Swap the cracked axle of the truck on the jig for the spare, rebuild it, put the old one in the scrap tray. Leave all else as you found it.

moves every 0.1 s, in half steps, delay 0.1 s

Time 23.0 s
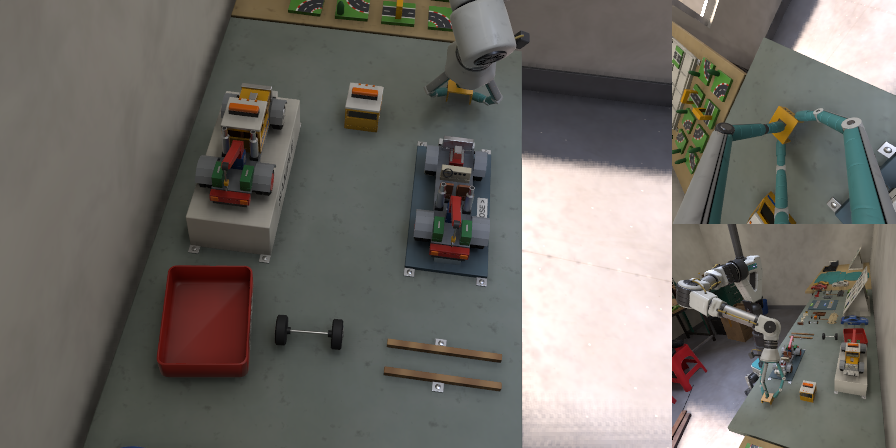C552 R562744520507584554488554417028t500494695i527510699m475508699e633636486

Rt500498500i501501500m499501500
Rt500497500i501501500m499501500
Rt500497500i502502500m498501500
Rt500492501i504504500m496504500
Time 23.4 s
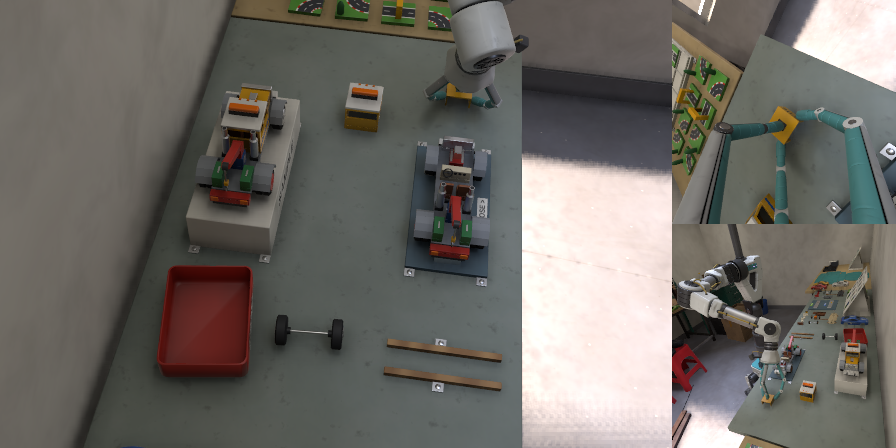C552 R561745520506584553488554417032t500492695i529511699m473509699e633636486

Rt500479503i508508500m492508500
Rt500476503i508508500m492509500
Rt500482502i504506500m496506500
Rt500492501i500502500m500502500
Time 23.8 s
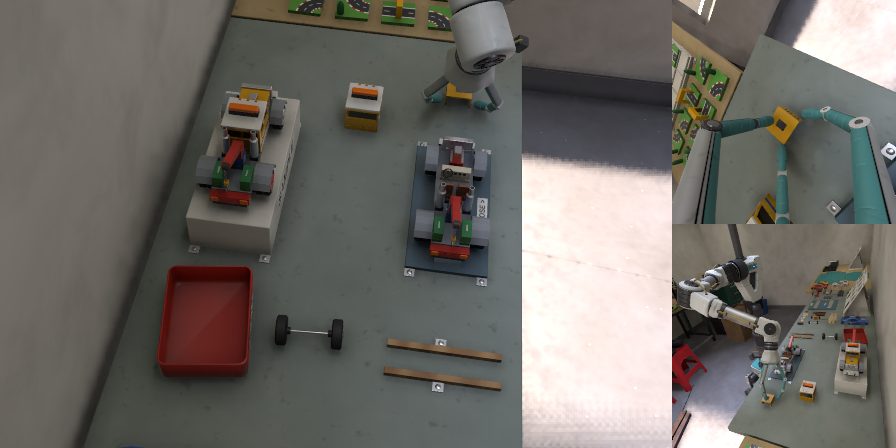C552 R561745520506584553488554417059t500471698i537518699m466517699e633636486

Rt500497501i497500501m503500501
Ri496499500
Ri496498500
hold
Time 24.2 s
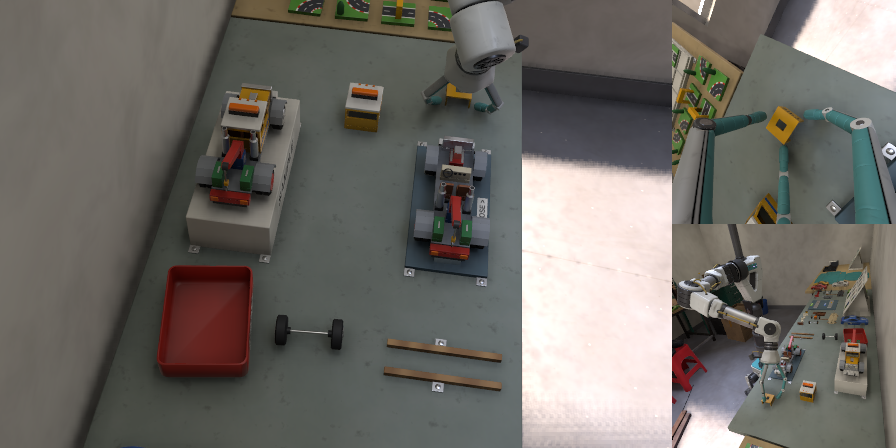C552 R561745520506584553488554417064t500463700i535520700m467519700e633636486

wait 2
R501484496
R501468496t500503500i498499500m503498499
R501438492493500501500t500509500i493496500m508495499
R500416483484500502500t500512500i490494500m511494500
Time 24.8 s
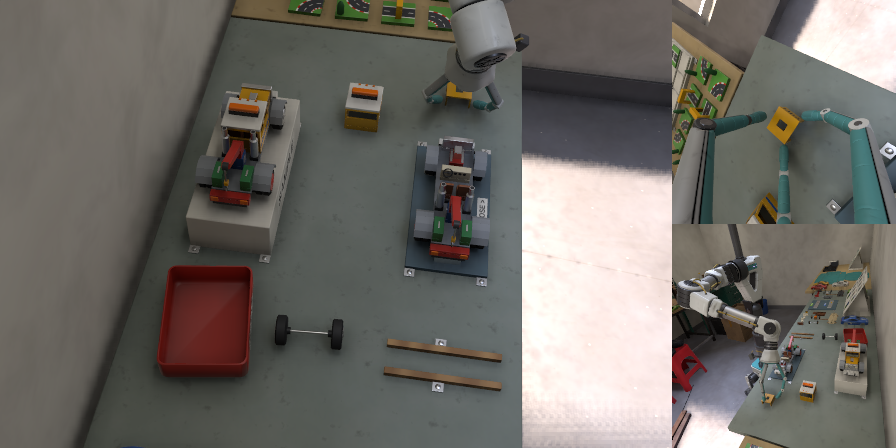C552 R561744520506584553488554417061t500464700i532518699m468518700e633636486

R496408455473500502500t500512500i490494500m510494500
R491416425464500503500t500510500i490494500m509495500
R486440395459500505500t500505500i496498500m504498500e522484500
R482462378457500506500t500503500i496498500m503498500
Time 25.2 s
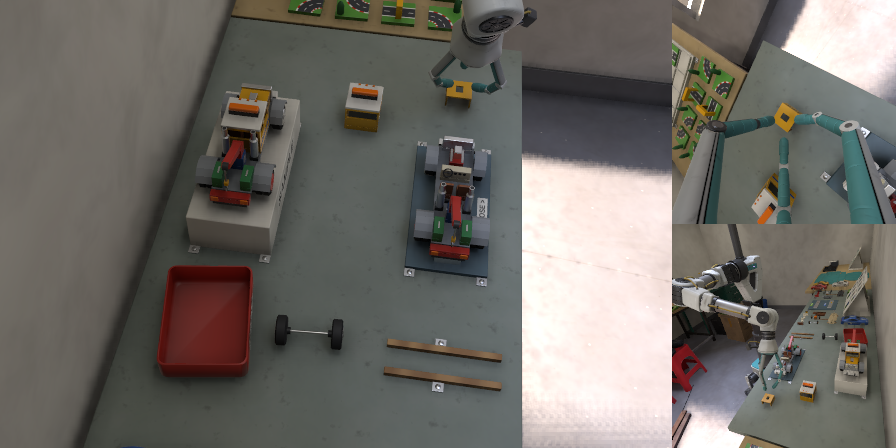C552 R561732514505590544487544411032t500479700i520511699m481511699e640632487

R483478370455500505500t500503499i496498499m503498499
R482488368455500505500t500508497i491495497m509495497
R483492370455500504500t500501500i499500500m501500500
R485498377457500504500t500497501
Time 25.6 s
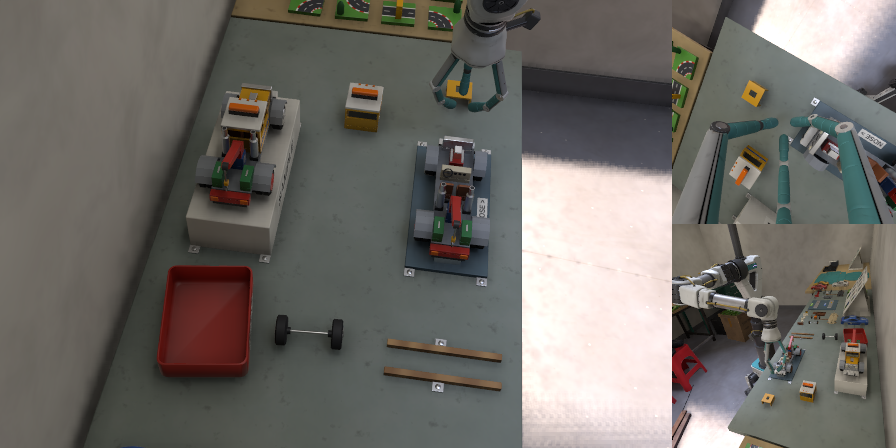C552 R558728494502598522486522403019t500485698i514508698m487508698e641631487

R488510402466500504500i503502502
R491522432477500504500m498501501
R496530462487500501500e496510500
R499530480
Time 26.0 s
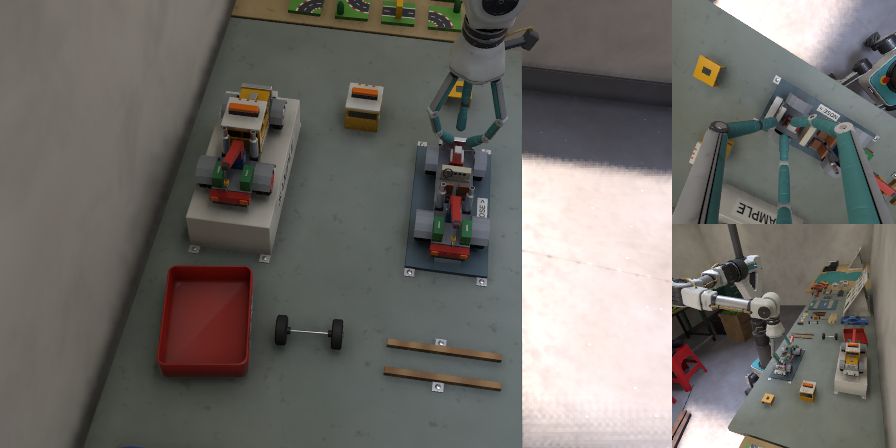C552 R555730477500600503486503401023t500482699i515509699m485509699e640634487

hold
hold
hold
hold
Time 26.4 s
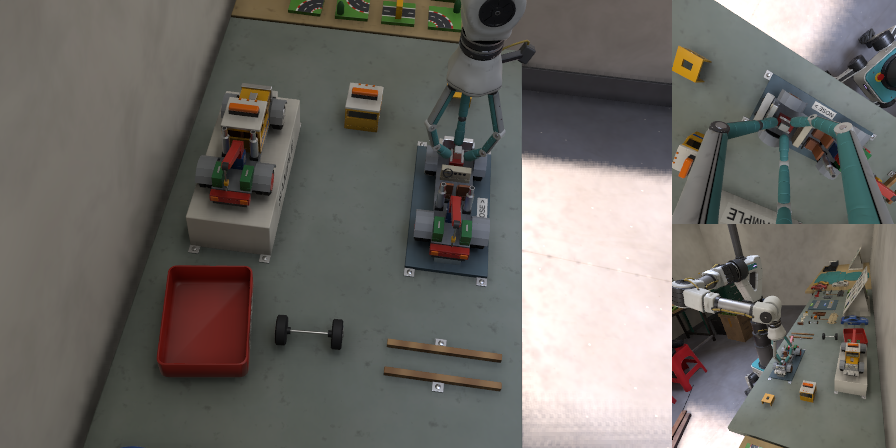C552 R555734474500600500486500401023t500482699i515509700m484509700e639634487

R501500498
Rt500499501
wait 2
Rt500504500i496497500m504497500
Rt500505500
Rt500505500i496497500m505497500
